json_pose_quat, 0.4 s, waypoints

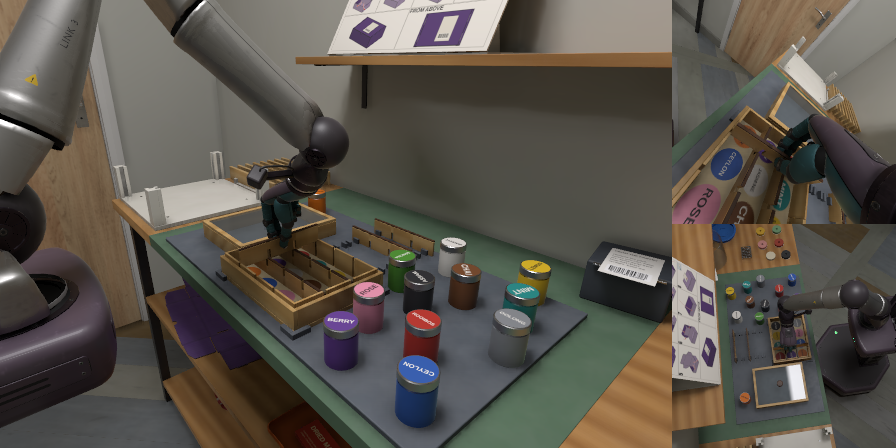R 466 70 79, 5 7 -100, -1 100 7, 1, tips 15 39 124, 22 55 125, 5 55 125, -10 40 66, -21 39 60. Base. Camera 93 -549 394, 59 72 -37, 77 -64 -1
{"arm": {"position": [0.466, 0.070, 0.079], "rotation": [0.024, -0.004, 0.999, 0.035], "gripper": 0.001, "thumb": [0.015, 0.039, 0.124], "index": [0.022, 0.055, 0.125], "middle": [0.005, 0.055, 0.125], "ring": [-0.010, 0.040, 0.066], "little": [-0.021, 0.039, 0.060]}, "base": [0.000, 0.000, 0.000]}

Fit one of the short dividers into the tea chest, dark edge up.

{"arm": {"position": [0.465, 0.072, 0.076], "rotation": [0.025, -0.005, 1.000, 0.014], "thumb": [0.015, 0.047, 0.121], "index": [0.021, 0.049, 0.123], "middle": [0.005, 0.051, 0.123]}}
